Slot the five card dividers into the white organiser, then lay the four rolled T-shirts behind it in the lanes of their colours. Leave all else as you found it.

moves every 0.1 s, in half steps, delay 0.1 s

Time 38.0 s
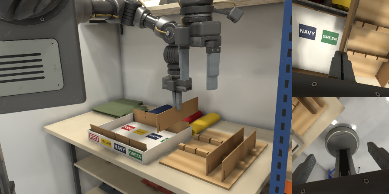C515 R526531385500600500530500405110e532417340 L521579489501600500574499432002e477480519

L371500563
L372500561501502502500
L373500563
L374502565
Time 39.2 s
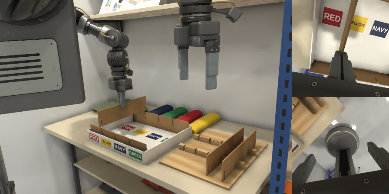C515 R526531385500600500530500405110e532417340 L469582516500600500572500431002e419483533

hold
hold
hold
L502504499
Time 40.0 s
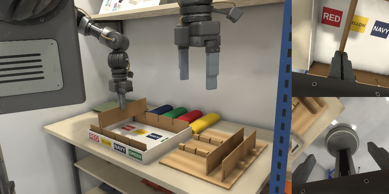C515 R526531385500600500530500405110e532417340 L469585516500600500572500431002e420484533

L503520501495500504500
L500518500
L503514501
L503510501
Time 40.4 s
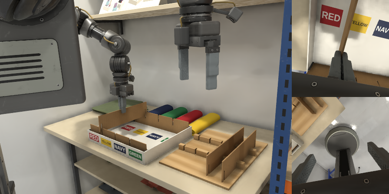C515 R526531385500600500530500405110e532417340 L469589516498600497572500431002e423485533

L503508503502500499500
L501510502503500497500
L499514498505500496500
L497524497
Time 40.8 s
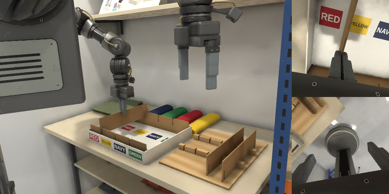C515 R526531385500600500530500405110e532417340 L469591516499600499572500431002e423486533

L497532497
L499538498499500498500
L499538498
L500534500e508522498
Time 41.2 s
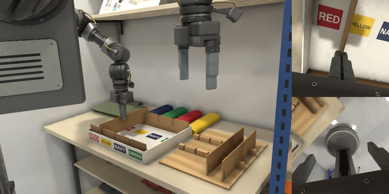C515 R526531385500600500530500405110e532417340 L469599516500600500572500431002e426488533

L500524500
L500514500
L500504500
hold
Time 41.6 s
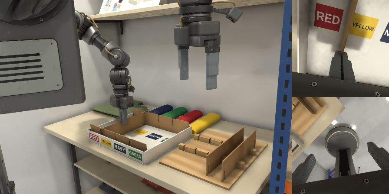C515 R526531385500600500530500405110e532417340 L469602516500600499572500431002e427490533

hold
L500500500500500500524
L500498500
L500486500
L501468497
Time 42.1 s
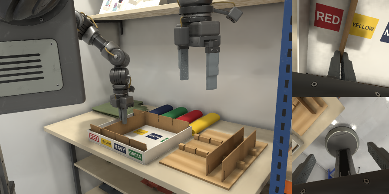C515 R526531385500600500530500405110e532417340 L469601516500600499572500431026e426490533

L508442493
L520424483
L551434461
L582458439
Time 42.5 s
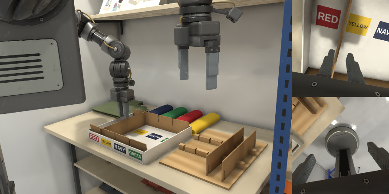C515 R525531385500600500530500405110e532417340 L471590514500600499572499431026e426487533

L606478423
L612486417e643498483
L614488414500498500500e648494471
L610486415e642496460
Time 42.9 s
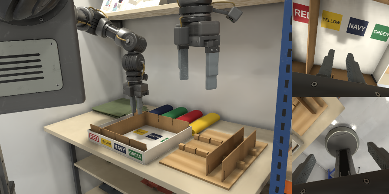C515 R526531385500600500530500405110e532417340 L491586499500600499572500431026e452486530

L609486414
L611486413
L612486415
L612488415500498500500
